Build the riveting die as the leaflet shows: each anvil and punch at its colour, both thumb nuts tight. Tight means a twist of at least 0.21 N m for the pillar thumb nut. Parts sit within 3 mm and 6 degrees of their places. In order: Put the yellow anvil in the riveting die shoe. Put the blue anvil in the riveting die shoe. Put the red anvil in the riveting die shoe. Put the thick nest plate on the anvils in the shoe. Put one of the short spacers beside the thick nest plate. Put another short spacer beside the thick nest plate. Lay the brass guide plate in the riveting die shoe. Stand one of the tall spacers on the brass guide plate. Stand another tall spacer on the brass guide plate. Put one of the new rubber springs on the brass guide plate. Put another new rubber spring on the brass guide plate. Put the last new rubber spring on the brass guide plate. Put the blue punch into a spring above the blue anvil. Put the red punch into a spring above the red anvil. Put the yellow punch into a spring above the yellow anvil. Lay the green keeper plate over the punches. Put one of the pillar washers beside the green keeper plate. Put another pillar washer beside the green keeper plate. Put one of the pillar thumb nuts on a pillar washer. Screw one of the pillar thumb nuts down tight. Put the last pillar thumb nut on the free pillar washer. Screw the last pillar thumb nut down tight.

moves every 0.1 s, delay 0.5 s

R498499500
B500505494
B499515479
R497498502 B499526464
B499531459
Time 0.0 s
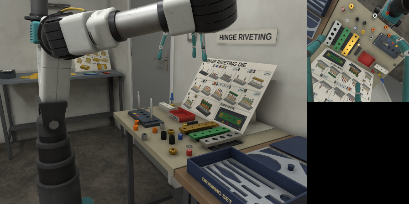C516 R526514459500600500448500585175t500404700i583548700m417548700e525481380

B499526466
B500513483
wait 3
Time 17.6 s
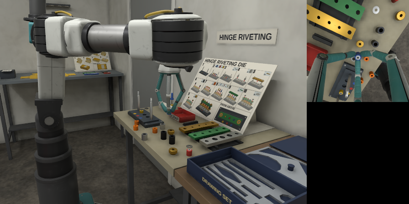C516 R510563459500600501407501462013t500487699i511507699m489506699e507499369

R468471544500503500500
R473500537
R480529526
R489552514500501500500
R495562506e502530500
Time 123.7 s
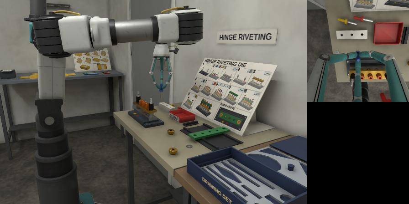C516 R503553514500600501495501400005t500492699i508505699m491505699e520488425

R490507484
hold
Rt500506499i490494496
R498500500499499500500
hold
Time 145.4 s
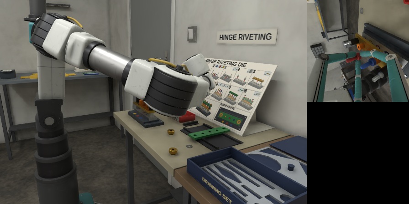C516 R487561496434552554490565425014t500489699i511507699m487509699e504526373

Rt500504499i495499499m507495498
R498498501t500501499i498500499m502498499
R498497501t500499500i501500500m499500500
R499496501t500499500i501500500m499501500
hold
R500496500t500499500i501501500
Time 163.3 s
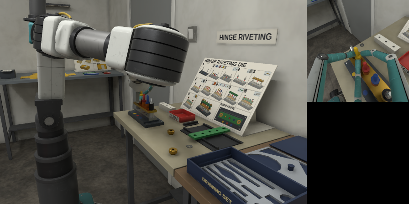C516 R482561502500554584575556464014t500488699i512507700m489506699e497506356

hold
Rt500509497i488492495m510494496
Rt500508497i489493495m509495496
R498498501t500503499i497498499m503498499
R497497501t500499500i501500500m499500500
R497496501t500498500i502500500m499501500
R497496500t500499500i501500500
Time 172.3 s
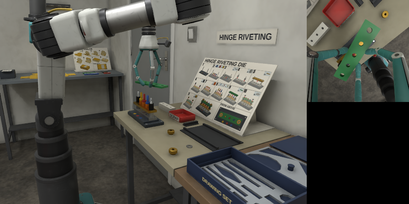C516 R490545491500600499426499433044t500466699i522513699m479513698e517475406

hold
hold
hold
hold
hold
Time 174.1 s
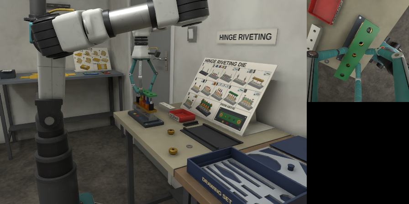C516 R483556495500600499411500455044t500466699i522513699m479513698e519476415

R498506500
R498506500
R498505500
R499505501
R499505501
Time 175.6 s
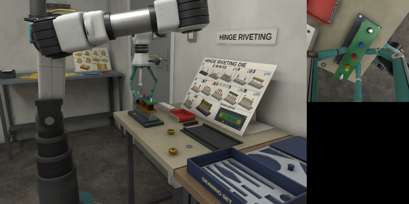C516 R483564495500600499411500455046t500464699i522515699m479514699e519481416

Rt500499500i506503500
Rt500502500
Rt500503500m498500500
hold
hold
R498493501
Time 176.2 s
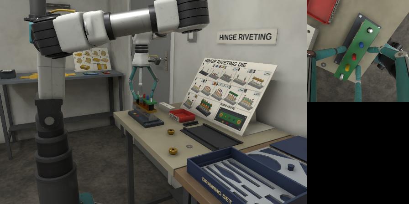C516 R483564495500600499411500455062t500459699i531518699m470518699e519481416

R498487501m500500501
R498482501
R499481500
R499486500
hold
hold
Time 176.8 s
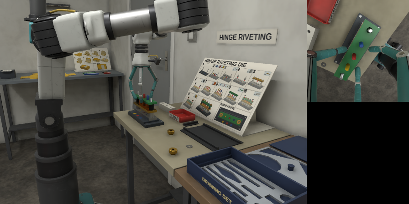C516 R483562495500600499411500455064t500462699i533519699m467519699e519480416

hold
hold
Rt500497501i503502501m497502501
Rt500483503i515509503m485509503
Rt500463504i532519504m468519503
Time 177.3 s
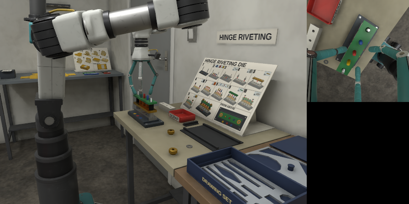C516 R483557495500600499411500455063t500462699i533519699m467519700e519478415

Rt500457501i536521501m463522500
Rt500464497i534519497m467519497
Rt500480496m481511496
hold
Rt500497499i502501499
hold
R501501497500499500500t500506500i495497499m505497500
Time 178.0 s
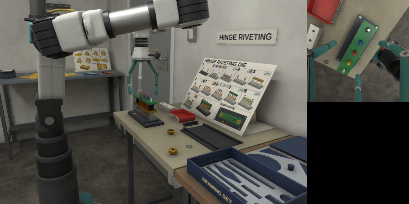C516 R483557495500600499411500455137t500424703i564537703m436537703e519478415

R506504489500497500500t500512500i490495500m510494500
R514509477500494500500t500512500i490494500m510494500
R522515464500491500500t500511500i490494500m510494500e497513450
R528519454501488500500t500512500i491494500m510494500e492515439
R532521449501487499500t500511500i491495500m510494500
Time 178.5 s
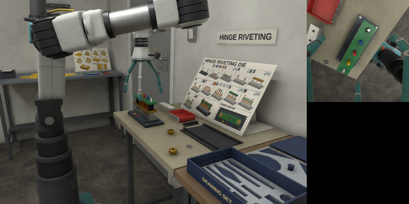C516 R483557495500600499411500455175t500404699i583548700m417548699e519478415

R533522447501487499500t500511500i490495500m510494500
R533522446500487499500t500512500i490495500m510494500
R533523446500486499500t500511500i490494500m510494500
R533523446500486499500t500511500i490494500m510494500e471516437
R534522446500486499500t500512500i490494500m510494500e468514440
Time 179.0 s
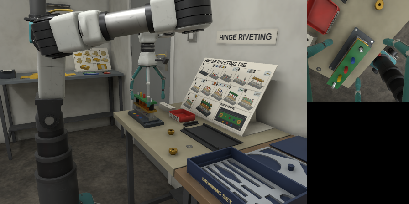C516 R493564481500600500418500443135t500427700i565537700m436537700e517483396

R533522446500486499500t500512500i490494500m510494500e466513444
R533522446500486499500t500512500i490494500m510494500e465513449
R533522447500487499500t500512488i490494495m511494492
R534522447500487499500t500512477i490494484m511494482
R533523447500486499500t500512471i490494474m510494472
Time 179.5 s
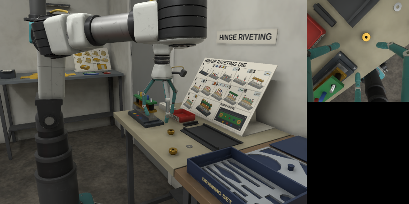C516 R506573460500600501429501430101t500444700i550529700m451528699e509489374

R528524454500487499500t500511481i490495475m509495477
R520523468500490499500t500510491i491495484m508495487
R510519482500493499500t500502498i493496494m502499496
R504511493t500503500i498499499m503498500
Rt500501500i499500500m501499500
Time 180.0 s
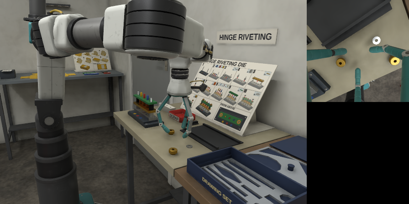C516 R520582438501600502444502417058t500465681i532518688m470517686e495494354

Rt500505498i496498498m506497498
Rt500501499i499499499m502499499
R499499501t500504498i495497498m505498498
Rt500499501i501500501m499501501
Rm498501501
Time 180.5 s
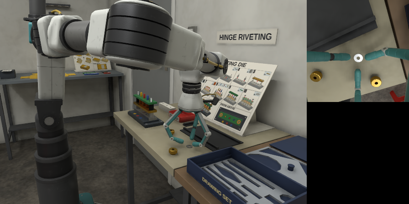C516 R527591427501600503454503411035t500476668i521512667m479512668e488497347

hold
R499499501t500499501
hold
hold
R499499501
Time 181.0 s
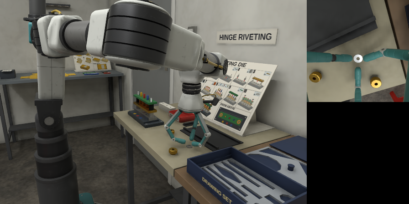C516 R527591427501600503455503411030t500478667i518511667m482511667e488498347

R499501501
R499503501
R499505500
R499505500
R499506500
R499505501
R499505501
R499504501501500499500
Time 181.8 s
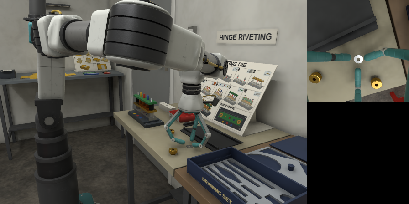C516 R527591427501600503454503411032t500477668i519511667m481511667e489498347

hold
R498498500500500500500m500500501
hold
Ri501501501
Ri500500501
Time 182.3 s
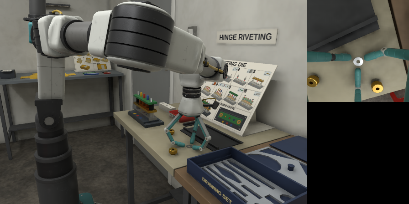C516 R527594427501600503455503411031t500478667i519511667m481511667e489498347

R499499501
hold
Rt500505500i496498500m504497500
hold
Rt500505500i496497500m504497500
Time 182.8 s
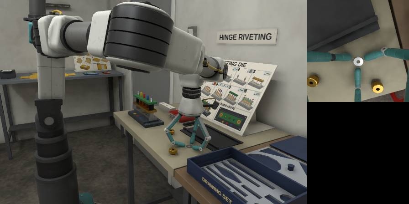C516 R527594427501600503455503411032t500478668i519511667m481511668e489498347

R498500500t500505500i496497500m505498500
Rt500505500i496498500m505498500
Rt500505500i496498500m504498500
Rt500505500i500501500m499500500
Rt500505500
Rt500501500i498499499m502499499
R499500500t500501499i495496498m506497498
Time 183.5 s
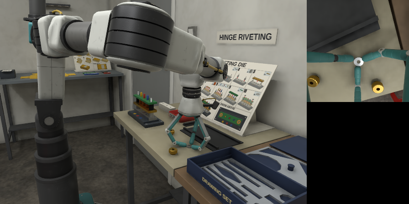C516 R527594427501600503455503411019t500484667i514508667m486508667e489498347

Rt500501498i493495497m507496497
Ri493496497m507497497
Rt500503498i494497497m507498497
hold
R499498500
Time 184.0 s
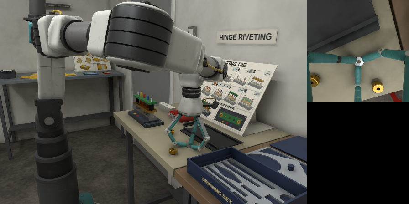C516 R527594427501600503455503411015t500490667i514508668m487507668e489498347

R499495501
R498491501
R496485505500499499500
R493479510500497500500
R485473523500495500500
R477469536500494500500
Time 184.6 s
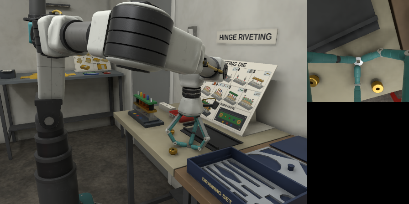C516 R527594427501600503455503411014t500489667i514507668m487507667e489498347

R470467545500493500500
R467466549500493500500t500503499m507499498
R466466550500493500500e527486532
R466466551500493500500
R466466551500492500500
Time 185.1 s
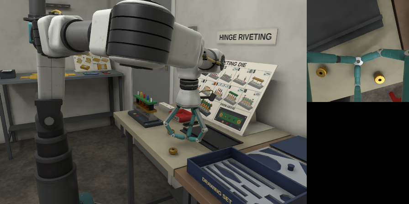C516 R523586433501600503459504409014t500489667i514507668m487507667e491497349

R466466550500492500500
R466466550500492501500
R466466551500493501500i493498497m506497497e524479551
R465470551500492500500e522480554
R467476549500492500500e519484553
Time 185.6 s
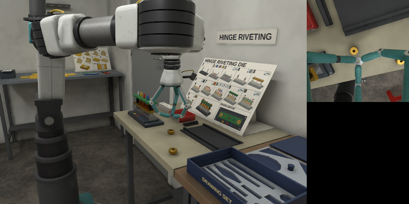C516 R512573452502600504467504406014t500489667i514507668m488508668e501493360

R474493537500493500500e513493541
R484507523500494500500
R492511510
hold
hold
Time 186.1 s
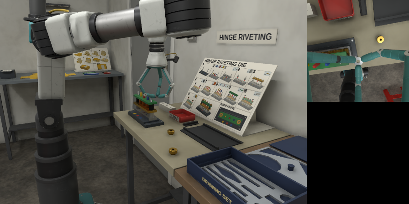C516 R497559475501600503479503402014t500489667i513507668m488508668e514483386

hold
hold
hold
hold
hold
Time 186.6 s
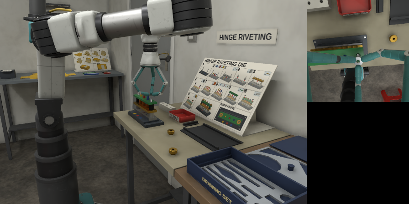C516 R493561481501600503485503401014t500489667i513507668m488508668e516483394

R498499500
hold
hold
Ri494498497m506496496
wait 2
R499500501500500501500
R499501501500500502500
R500502501500500503500
R500502501501500503500i495498498m505496497
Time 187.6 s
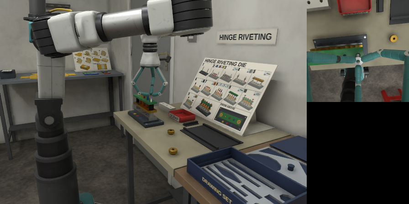C516 R493562481501600503485504401014t500489667i513507668m488508668e516483393

R500502501501500503500t500502499i496499498m504497497
R499503501
R499504501
R499504501
R499505501
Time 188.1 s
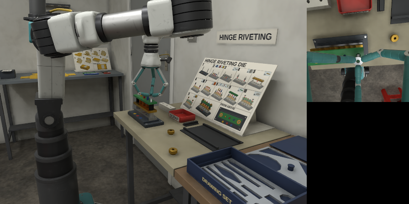C516 R493562481498600504484503401014t500489667i513507668m488508668e516485393

R499505501
R499505501
R499505501
R498505500
R498505500
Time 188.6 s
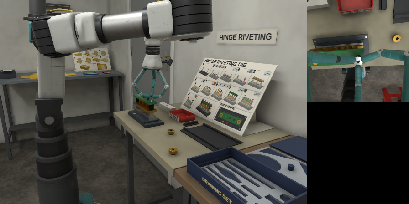C516 R493564481496600504484504401014t500488667i513507668m488508667e516486392

R498505500
R499505500
R499504501t500501499i498499499m502498499
Rt500501500i500499500m500500501
Rt500499500i501500500m499501500
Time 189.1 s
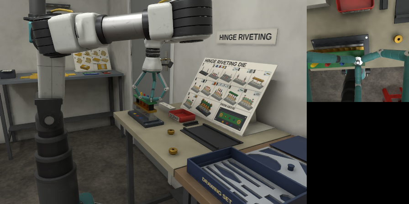C516 R493567481496600504484504401014t500488667i513507668m488508667e517487392

Rt500498500i502501500m498501500
Rt500497500i503502500m497502499
Rt500496500i503502500m497502500
Rt500494500i505503501m497501500
Ri505503501
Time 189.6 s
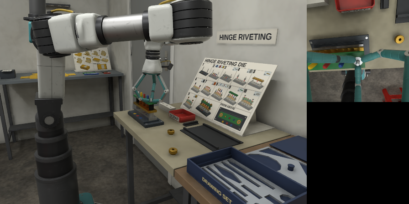C516 R493568481496600504484504401015t500488667i513508668m488508668e517488392

Rm499500500
Ri503502501
hold
Ri502501501
hold
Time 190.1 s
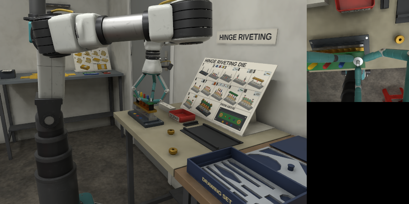C516 R493569481496600504484504401025t500482667i517510667m484510667e517488392

Ri501500501
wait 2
R498489502
R498480507500502499500t500497500i503502501m497502500
R495474524499503499500i501501500
R493477543499505499500i499500500m498501500e508485544
R491487560499505499500e509488562
R490497568500505499500e506492569
R489504570500505499500
R489507571500505499500
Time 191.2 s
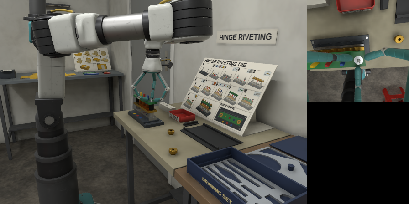C516 R493566482497600504484504401030t500480667i520512668m482510668e517487393

R489510571500505499500
R489514569501505498500
R490525563501505498500
R491537555501505498500
R493551540501506498500
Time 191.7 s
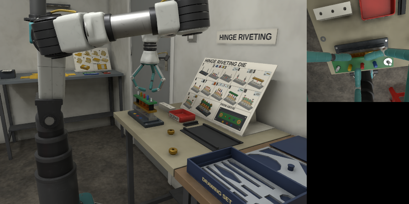C516 R491561504498600503477503403032t500477667i519511668m480511668e520482418

R495559525501505498500
R497554512501504499500
R498542504501503499500
R499525501
R499512500
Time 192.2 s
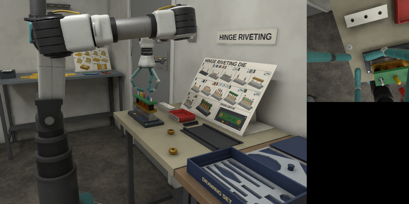C516 R487570532499600502470502405032t500477667i519511668m480511668e516487446

hold
hold
hold
hold
R499500500
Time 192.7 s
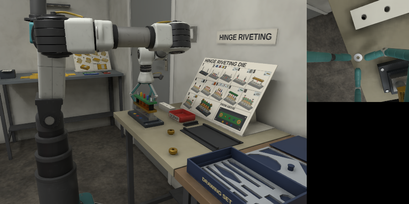C516 R486590538501600503465503406032t500477667i519511668m480511668e514498454

R499502500
R499504500
R499505501
R498505501
R498506501
R499506500
R499505500500501500500
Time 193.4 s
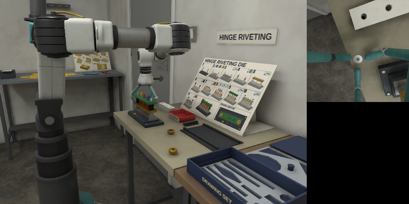C516 R487591538501600503465503407032t500477667i519511668m480511668e514499454

R499504500
R499499500500500500500
hold
hold
hold
